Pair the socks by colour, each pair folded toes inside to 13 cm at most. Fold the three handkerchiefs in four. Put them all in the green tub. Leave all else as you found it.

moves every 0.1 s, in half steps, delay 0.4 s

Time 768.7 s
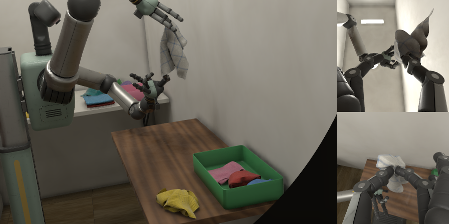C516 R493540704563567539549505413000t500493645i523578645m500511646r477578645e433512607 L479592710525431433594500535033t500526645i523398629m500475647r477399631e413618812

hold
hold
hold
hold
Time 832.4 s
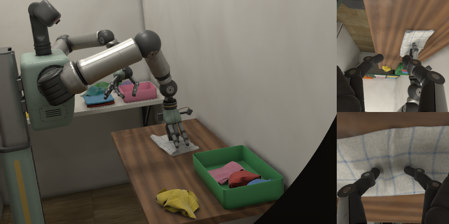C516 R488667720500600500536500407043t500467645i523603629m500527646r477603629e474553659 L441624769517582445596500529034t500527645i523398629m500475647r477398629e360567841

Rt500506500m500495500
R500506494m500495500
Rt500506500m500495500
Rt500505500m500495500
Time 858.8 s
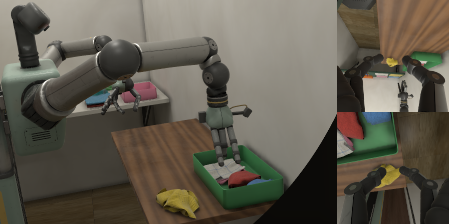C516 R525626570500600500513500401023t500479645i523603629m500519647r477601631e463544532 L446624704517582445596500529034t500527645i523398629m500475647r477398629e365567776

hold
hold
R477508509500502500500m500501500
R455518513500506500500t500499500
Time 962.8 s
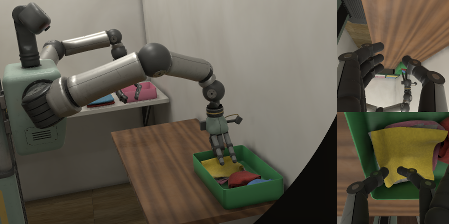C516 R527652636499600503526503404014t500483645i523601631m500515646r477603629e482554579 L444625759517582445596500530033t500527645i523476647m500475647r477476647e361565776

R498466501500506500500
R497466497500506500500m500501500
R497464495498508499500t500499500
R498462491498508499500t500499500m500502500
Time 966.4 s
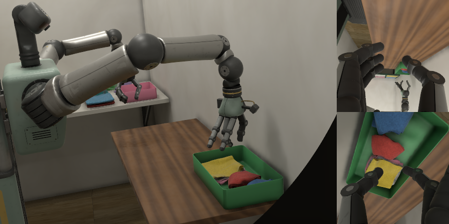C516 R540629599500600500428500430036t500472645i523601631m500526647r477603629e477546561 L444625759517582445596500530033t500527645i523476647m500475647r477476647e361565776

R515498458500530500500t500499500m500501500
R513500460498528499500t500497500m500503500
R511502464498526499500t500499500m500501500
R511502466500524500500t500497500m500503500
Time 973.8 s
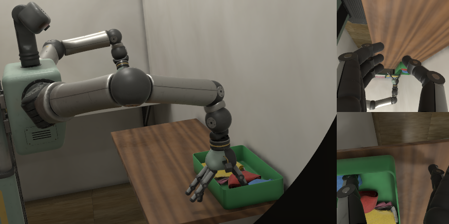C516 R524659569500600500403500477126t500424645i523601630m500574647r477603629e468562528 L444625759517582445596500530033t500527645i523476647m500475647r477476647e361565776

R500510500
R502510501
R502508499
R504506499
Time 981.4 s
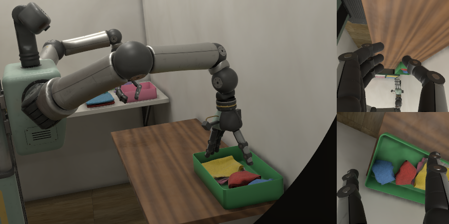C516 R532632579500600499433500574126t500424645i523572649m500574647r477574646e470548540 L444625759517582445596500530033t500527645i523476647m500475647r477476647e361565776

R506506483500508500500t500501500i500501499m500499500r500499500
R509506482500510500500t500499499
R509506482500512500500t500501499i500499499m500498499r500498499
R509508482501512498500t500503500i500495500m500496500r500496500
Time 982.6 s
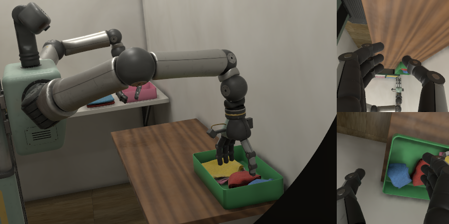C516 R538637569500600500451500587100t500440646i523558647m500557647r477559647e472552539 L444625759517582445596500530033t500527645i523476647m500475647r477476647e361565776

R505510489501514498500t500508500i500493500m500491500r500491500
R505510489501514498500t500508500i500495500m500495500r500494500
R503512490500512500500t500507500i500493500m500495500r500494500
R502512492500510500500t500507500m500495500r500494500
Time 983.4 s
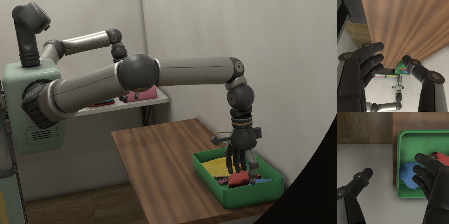C516 R541643564500600500470500596071t500455645i523545646m500543646r477544646e473556539 L444625759517582445596500530033t500527645i523476647m500475647r477476647e361565776

R501510496500502500500t500501500i500499500m500499500r500499500
R499510498500504500500t500505500i500499500m500498500r500498500
R499508498t500501500i500499500m500499500
R499508498r500499500
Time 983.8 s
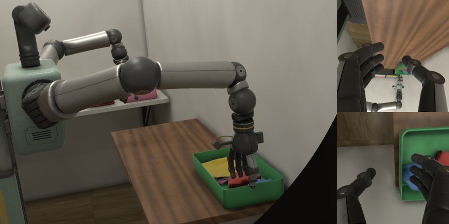C516 R542646563499600500473500596062t500458645i523539646m500538646r477538646e474558540 L444625759517582445596500530033t500527645i523476647m500475647r477476647e361565776

R499506498t500504500i500497500m500498500r500498500
R499502498501502498500t500501500i500499500m500499500r500499500
Rt500501500
R498498499500500500500i500498500m500499500r500499500
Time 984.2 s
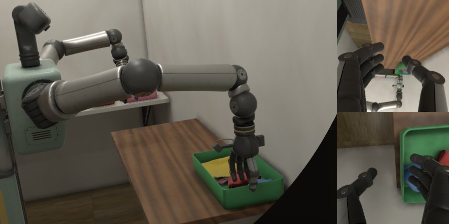C516 R542648563499600500475500597059t500461645i523539646m500537646r477537646e474559540 L444625759517582445596500530033t500527645i523476647m500475647r477476647e361565776

hold
R498498499
R498500499
R498506499
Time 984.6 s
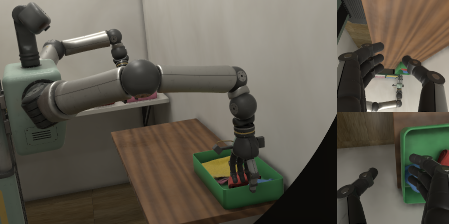C516 R542648563500600500476500597056t500462645i523537646m500536647r477536646e474559539 L444625759517582445596500530033t500527645i523476647m500475647r477476647e361565776

R496510499
R497510497
R499510498
R498510499
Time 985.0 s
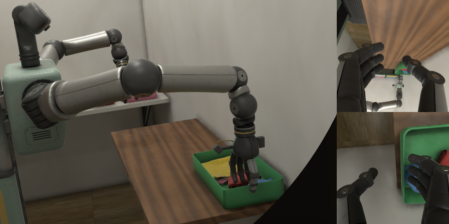C516 R542649563499600500475500597056t500462645i523536647m500536647r477536646e475559540 L444625759517582445596500530033t500527645i523476647m500475647r477476647e361565776

R498510499
R499510498
R499510498
R498510499500498500500
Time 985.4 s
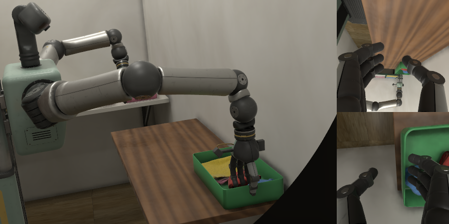C516 R542651563499600500475500597056t500462645i523536647m500536647r477536646e475561539 L444625759517582445596500530033t500527645i523476647m500475647r477476647e361565776

R498510499
R498510499e502500507
R499510498
R498510499
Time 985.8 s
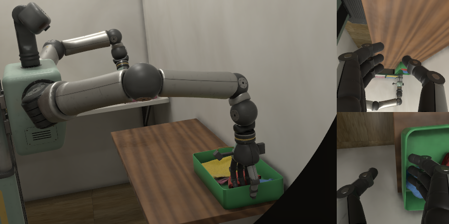C516 R542654563499600500475500597056t500462645i523536647m500536647r477536646e475562539 L444625759517582445596500530033t500527645i523476647m500475647r477476647e361565776

R498510499
R499510498
R497510497
R497510497
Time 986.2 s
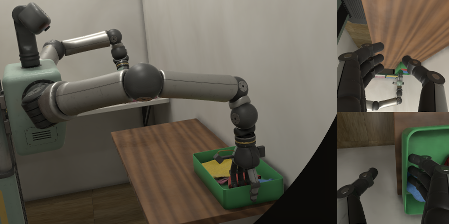C516 R542657563499600500475500597056t500462645i523536647m500536647r477536646e475562540 L444625759517582445596500530033t500527645i523476647m500475647r477476647e361565776

R498510499
R500510500
R498510499
R499510498501498498500
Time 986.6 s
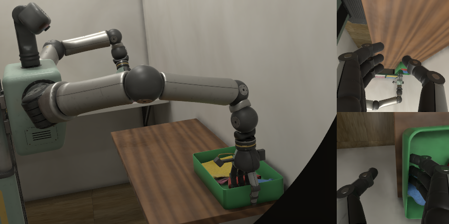C516 R542659563499600500475500597056t500462645i523536647m500536647r477536646e476564540 L444625759517582445596500530033t500527645i523476647m500475647r477476647e361565776

R499510498
R498510499
R498510499
R500510500
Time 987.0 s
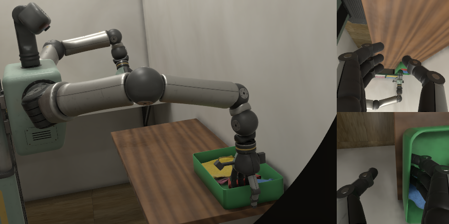C516 R542661563500600500474500597056t500462645i523536647m500536647r477536646e476565540 L444625759517582445596500530033t500527645i523476647m500475647r477476647e361565776

R500510500
R500510500
R502508499
R506506500e509516513
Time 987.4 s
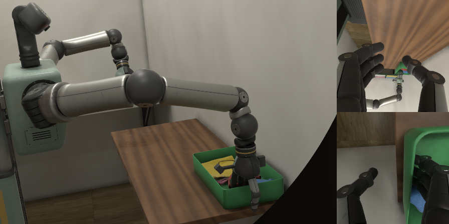C516 R542664563500600500474500597056t500462645i523536647m500536647r477536646e476566540 L444625759517582445596500530033t500527645i523476647m500475647r477476647e361565776

R508504500e511518515
R508502502
R508498502
R510498501
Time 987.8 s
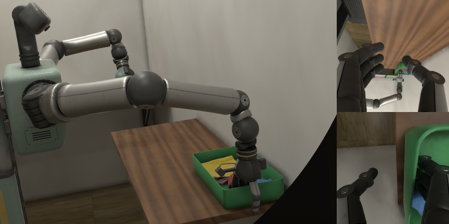C516 R544666563500600500474500596056t500462645i523536647m500536647r477536646e477568541 L444625759517582445596500530033t500527645i523476647m500475647r477476647e361565776

R510498503
R510498503
R508498502
R508498500
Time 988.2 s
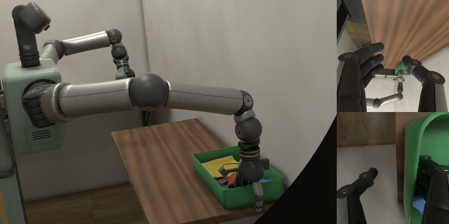C516 R546666564500600500474500597056t500462645i523536646m500536647r477536646e479569543 L444625759517582445596500530033t500527645i523476647m500475647r477476647e361565776

R508500502
R510500503
R510498503
R510498501
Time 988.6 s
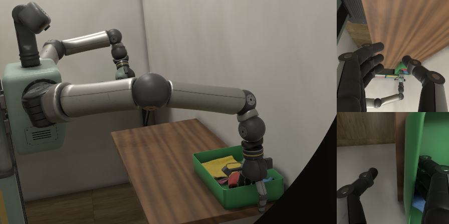C516 R548666564500600500474500597056t500462645i523536646m500536647r477536646e480570546 L444625759517582445596500530033t500527645i523476647m500475647r477476647e361565776

R508498500
R508498502
R508498502
hold
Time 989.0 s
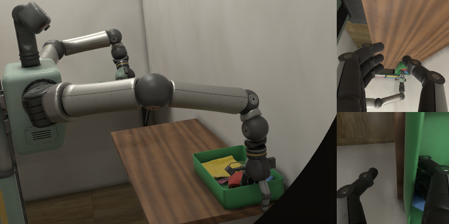C516 R551666565500600500474500597056t500462645i523535646m500536647r477536646e481571550 L444625759517582445596500530033t500527645i523476647m500475647r477476647e361565776

hold
hold
hold
R494498498
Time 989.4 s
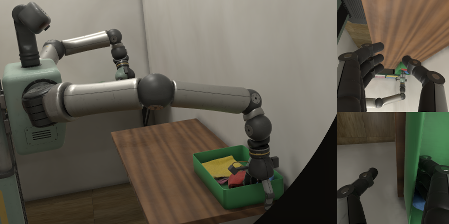C516 R553666565500600500474500597056t500462645i523535646m500536647r477536646e482572553 L444625759517582445596500530033t500527645i523476647m500475647r477476647e361565776

R490498499
R486498496
R485498496
R485498496
R483496495
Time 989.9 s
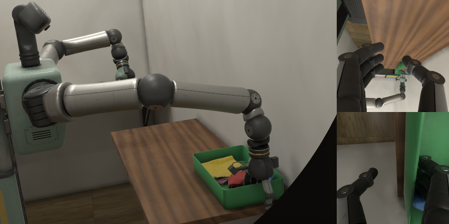C516 R552666565500600500474500597056t500462645i523535646m500536647r477536646e482571552 L444625759517582445596500530033t500527645i523476647m500475647r477476647e361565776

R483496495
R482494497
R483492495
R482488497
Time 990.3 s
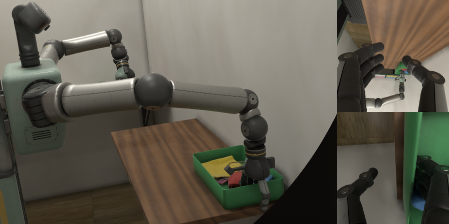C516 R549666565500600500474500597056t500462645i523535646m500536647r477536646e480570547 L444625759517582445596500530033t500527645i523476647m500475647r477476647e361565776

R482486497
R485484496i500501500m500501500r500501500
R488478497
R494470498t500498500i500502500m500502500r500502500
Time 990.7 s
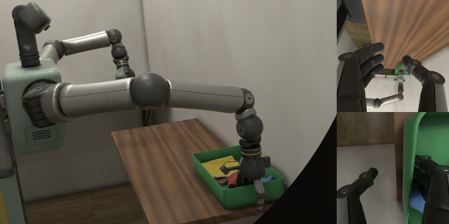C516 R545664564500600500474500596056t500462645i523535646m500536647r477536646e478569543 L444625759517582445596500530033t500527645i523476647m500475647r477476647e361565776

R496466499
R496466499
R496466499t500498500i500502500m500502500r500502500
R496466499
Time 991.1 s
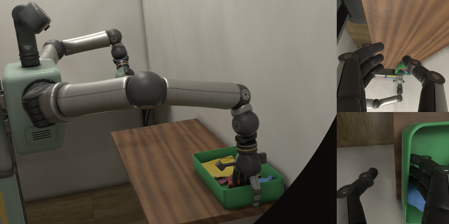C516 R543660564500600500474500596057t500462645i523536646m500536646r477536646e477566540 L444625759517582445596500530033t500527645i523476647m500475647r477476647e361565776

R496466499t500497500i500503500m500503500r500503500
R494468500t500498500i500502500m500502500r500501500
R494470500500496500500t500495500i500505500m500504500r500504500
R494472500500494500500t500498500i500502500m500501500r500502500
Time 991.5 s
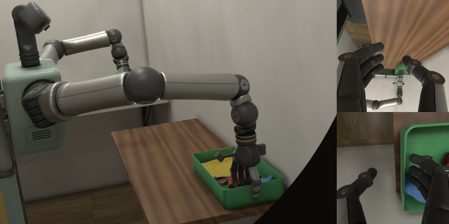C516 R543653564500600500474500596060t500460645i523538646m500538646r477538646e476563540 L444625759517582445596500530033t500527645i523476647m500475647r477476647e361565776

R493474502500492500500t500496500i500504500m500504500r500505500
R493474504500490500500t500499500i500501500m500502500r500502500e498480508
R490474508500490500500t500495500i500504500m500505500r500504500
R489474512500490500500t500498500i500501500m500502500r500501500
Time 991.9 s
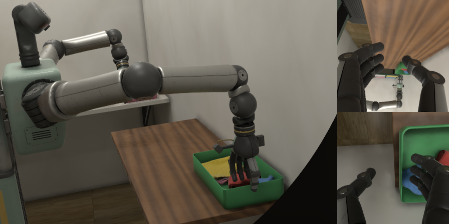C516 R542646564500600500471500596066t500457645i523542646m500541646r477541646e475560539 L444625759517582445596500530033t500527645i523476647m500475647r477476647e361565776

R488476513500490500500t500495500i500504500m500504500r500504500
R488476515500490500500t500498500i500502500m500501500r500502500
R486478515500490500500t500495500i500505500m500504500r500505500e499482510
R485480517500492500500t500499500i500502500m500502500r500502500
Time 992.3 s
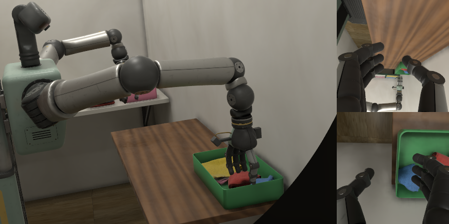C516 R541641566500600500464500593073t500454645i523544646m500545647r477544646e473556539 L444625759517582445596500530033t500527645i523476647m500475647r477476647e361565776

R483482518500492500500t500496500i500504500m500505500r500504500
R483484518500490500500t500499500i500501500m500501500r500501500e498484508
R485486519500490500500t500496500i500504500m500504500r500504500
R484486521500492500500t500499500i500501500m500501500r500501500
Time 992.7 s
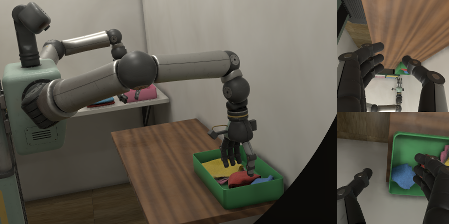C516 R538637570500600500458501591079t500451645i523548647m500548647r477548646e472553539 L444625759517582445596500530033t500527645i523476647m500475647r477476647e361565776

R484490521500492500500t500496500i500504500m500504500r500504500
R484492521502492501500t500499500i500501500m500501500r500501500
R485494519502494501500t500495500i500504500m500504500r500504500
R486494515500494500500t500493500i500506500m500506500r500506500e501486513
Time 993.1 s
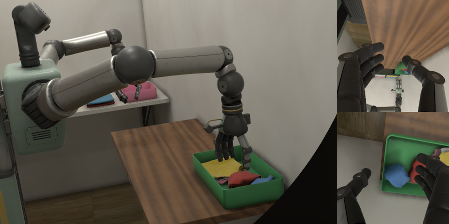C516 R535634574501600499452501588085t500448645i523551647m500551647r477551647e471550539 L444625759517582445596500530033t500527645i523476647m500475647r477476647e361565776

R492496508t500490500i500509500m500509500r500509500
Rt500489500i500511500m500511500r500511500
R498500499t500489500i500511500m500511500r500511500
Rt500487500i500510500m500511500r500510500
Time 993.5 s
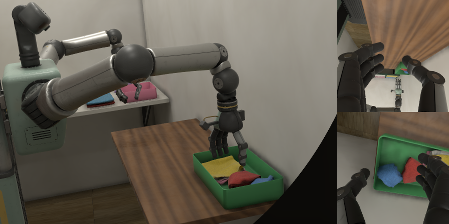C516 R532632578500600500447501585093t500444645i523555647m500555647r477555647e470548540 L444625759517582445596500530033t500527645i523476647m500475647r477476647e361565776

Rt500489500i500509500m500509500r500509500
hold
hold
R485496500
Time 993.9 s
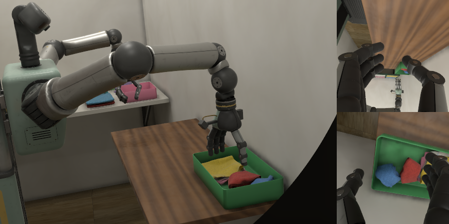C516 R532632579500600500447501585120t500431646i523568647m500569647r477569647e470548540 L444625759517582445596500530033t500527645i523476647m500475647r477476647e361565776

R471492499
R457486499
R447484497e478486474
R438482498e472478474
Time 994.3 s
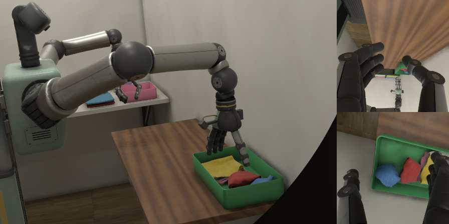C516 R530632579500600499447501585126t500424645i523574647m500574647r477574647e470548539 L444625759517582445596500530033t500527645i523476647m500475647r477476647e361565776

R432482499501500502500e472484472
R430480500
R430480500e471488470
R428480498e467480475
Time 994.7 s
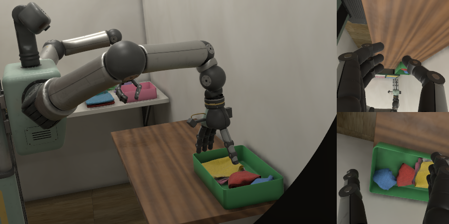C516 R520629579501600499447501585126t500424645i523574647m500574647r477574647e464545533 L444625759517582445596500530033t500527645i523476647m500475647r477476647e361565776

R430480498
R436482500
R444484500
R455486499
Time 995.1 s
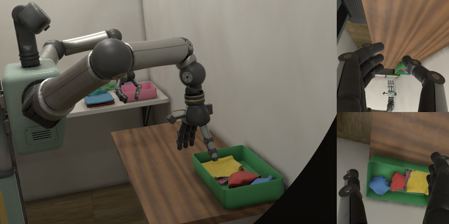C516 R505625579501600500447501585126t500424645i523574647m500574647r477574647e457542525 L444625759517582445596500530033t500527645i523476647m500475647r477476647e361565776

R465490499e487494493
R480494499
hold
hold
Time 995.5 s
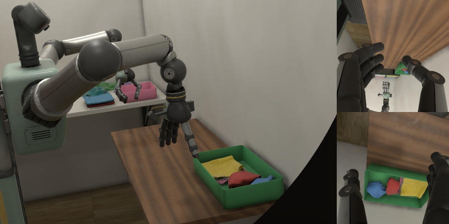C516 R493622579501600500447501585126t500424645i523574647m500574647r477574647e452543520 L444625759517582445596500530033t500527645i523476647m500475647r477476647e361565776

hold
hold
hold
hold
